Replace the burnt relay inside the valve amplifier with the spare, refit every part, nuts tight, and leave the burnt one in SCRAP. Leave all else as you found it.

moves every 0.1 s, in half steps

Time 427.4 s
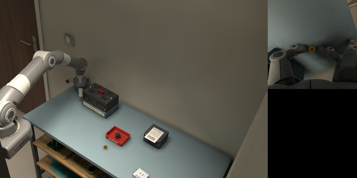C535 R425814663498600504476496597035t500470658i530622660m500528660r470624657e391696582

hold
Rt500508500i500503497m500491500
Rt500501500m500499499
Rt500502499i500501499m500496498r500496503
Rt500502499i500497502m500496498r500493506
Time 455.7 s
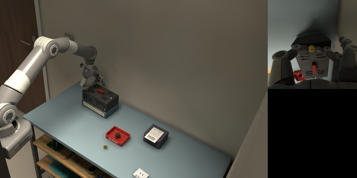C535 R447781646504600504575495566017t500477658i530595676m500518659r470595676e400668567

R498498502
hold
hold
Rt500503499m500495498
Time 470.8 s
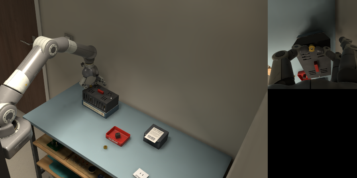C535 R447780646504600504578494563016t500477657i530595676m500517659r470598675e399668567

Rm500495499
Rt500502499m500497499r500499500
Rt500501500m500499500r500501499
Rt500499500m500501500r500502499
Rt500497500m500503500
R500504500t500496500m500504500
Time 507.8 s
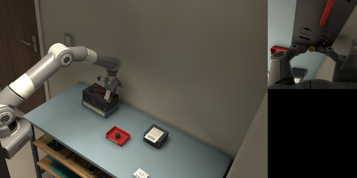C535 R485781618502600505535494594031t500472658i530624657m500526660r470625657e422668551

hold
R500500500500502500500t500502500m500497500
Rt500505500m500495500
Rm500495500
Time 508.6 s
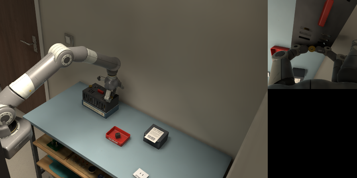C535 R486781618502600505536495593021t500475658i530624658m500519659r470623658e422668551

Rt500506497i500493506m500491496r500492506
R500498500500502500500t500506498i500492506r500492506
R500498498500526500500t500504499i500492506m500496499r500492506
R500500498500558500500t500503500i500492506m500497500r500492505
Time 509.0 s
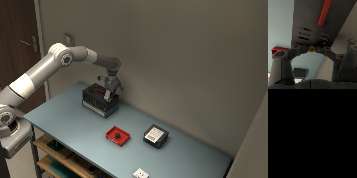C535 R486781618502600505543495590018t500476657i530614665m500518659r470613666e422668551

R500500500500582500500t500503499i500492505m500496499r500492505
R500500500500596500500t500504498i500492505m500494497r500492505
R500500500500602500500t500505498i500493504m500493497r500492505
R500500500500606500500t500506497i500493504m500492496r500492505
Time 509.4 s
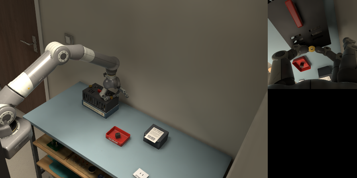C535 R486781618505600502591495541018t500476658i530605672m500518659r470604672e416669557

R500500498500606500500t500507497m500490496r500492504
R500500498500606500500i500495502
R500500500500608500500t500508497m500489496
R500500500500610500500i500497501r500498501
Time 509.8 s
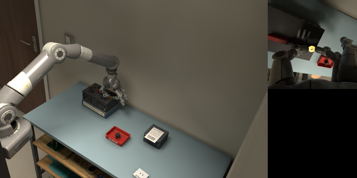C535 R486781617505600498592495461017t500477658i530598675m500517659r470596676e411672563

R500500500500610500500t500507497i500497501m500490496
R500500500498610500500t500506497i500497501m500491496
R500500500498612500500t500505498m500493497
R500502500500614500500t500504498m500494497
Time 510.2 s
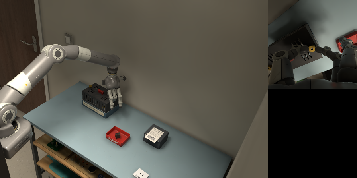C535 R485781617501600495530494405017t500477658i530595676m500518660r470595676e408678568

R500502500500614500500m500495498
R500500500500616500500
R498502500500610500500m500492497
R498502500500594500500t500506498m500490496
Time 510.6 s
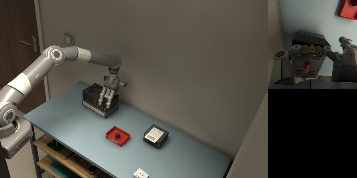C535 R485780617497600496447495415017t500478657i530595676m500518660r470595676e406683571

R498502500500570500500t500505498m500491496
R500504500500536500500m500493497
Rt500504498m500494497
Rt500503499m500494498
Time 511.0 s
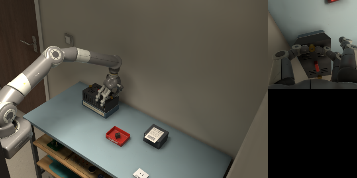C535 R485780617496600497422495437017t500478657i530595676m500518660r470595676e405684573

hold
Rt500502500m500496499
Rt500501500m500499500
Rt500499500m500501500
Rt500497500m500502500
Rt500496500m500503500
Rt500494500i500504498m500506500r500504498
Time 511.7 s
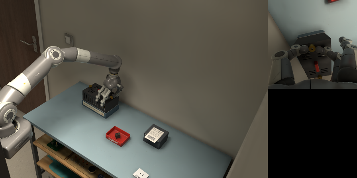C535 R485781617496600497423495437022t500475657i530595676m500521660r470595676e405685573

R500500498t500486501i500515492m500516500r500516491
Rt500485508i500517491m500519509r500520488
Rt500487509i500520488m500514509r500516490
Rt500491508i500516489r500514490
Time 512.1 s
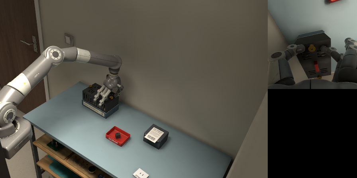C535 R485780617496600497423495437051t500463662i530613666m500538667r470613666e405684572

Rt500492505i500511491m500503503r500510492
Rr500508494
Rt500492501i500503497
Rt500492500i500503497
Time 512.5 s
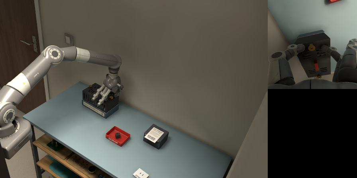C535 R485779617497600497423496437054t500463664i530620661m500540669r470624657e405683572

Rt500493500m500501501
R500510502t500495500
R500502502t500496500i500503497m500501501
R500488500
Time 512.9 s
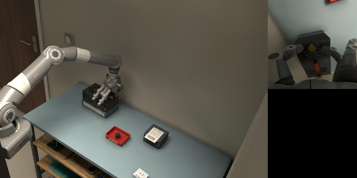C535 R485779617496600497423495437059t500459663i530619662m500541669r470624657e405684572

R498464498t500498500i500503497
R491432493t500500502i500503497m500499499
R482414484t500501503i500507494
R470410468t500501503
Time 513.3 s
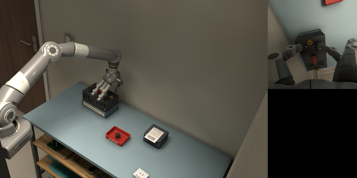C535 R483767615496600497423495437061t500457665i530618663m500541669r470624657e401676571

R457416456i500508493
R452430451i500503497
R454450454
R466478465
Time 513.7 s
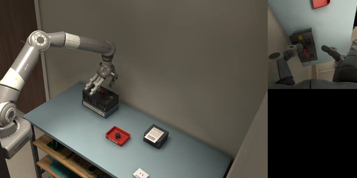C535 R473751606497600498423496437060t500457667i530625657m500540669r470624657e390659565

R481496479e487480488
hold
R498502498
hold
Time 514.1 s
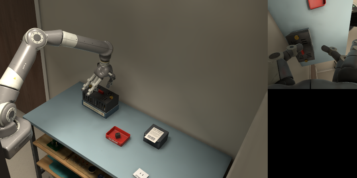C535 R471751603496600497423495437060t500457667i530625657m500540669r470624657e388656563

R500500500
hold
hold
hold
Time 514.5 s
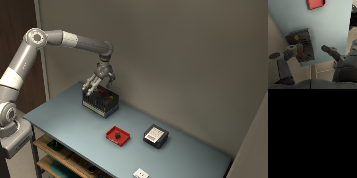C535 R471751603496600497423495437060t500457667i530625657m500540669r470624657e388656564

hold
hold
hold
hold
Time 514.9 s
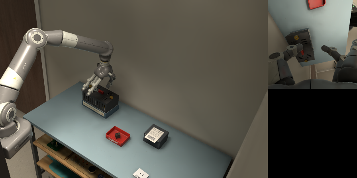C535 R471751603496600497423495437060t500457667i530625657m500540669r470624657e388656564

hold
hold
hold
hold
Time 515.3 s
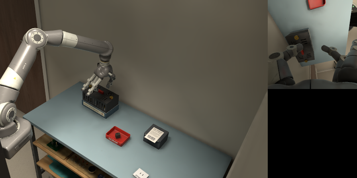C535 R471751603496600497423495437060t500457667i530625657m500540669r470624657e388656564

done
